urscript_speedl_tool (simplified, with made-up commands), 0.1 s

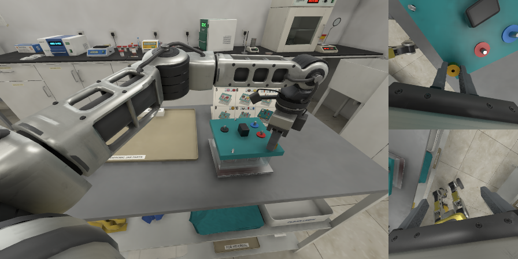R 361 89 40, 0 100 0, 68 0 -73, 110. L 236 307 321, 0 100 0, 64 0 77, 24. Base. Camera 449, 0 62 78, 100 0 0

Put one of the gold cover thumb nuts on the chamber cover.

right: speedl(in_tool([0.000, 0.000, 0.000, 0.00, 0.00, 0.00]), a=5)
right: rq_move(0)
left: speedl(in_tool([0.006, -0.001, 0.009, 0.00, 0.00, 0.00]), a=5)
left: rq_move(212)
set_base([0.000, 0.000, 0.00])
